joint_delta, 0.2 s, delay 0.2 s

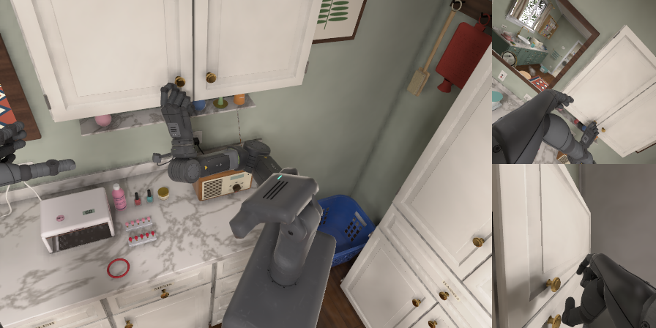R joints 65 50 -54 124 -65 -92 8, 423 -350 593, 13 -92 37, 39 39 84, 31, tips 16 16 107, 16 79 107, 6 44 74, -10 40 66, -22 39 59. L joints 101 27 -13 83 93 -89 85, 394 123 773, -20 -96 -17, -98 21 -2, 96, tips 15 12 123, 21 -106 124, 4 -106 125, -13 -107 122, -28 -104 102. Torso joints 339. Camera -1 385 1154, 20 -69 -70, -92 -37 10

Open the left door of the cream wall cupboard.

R497520513489516516526496t500502499i500498500m501500500r500500500l500499500
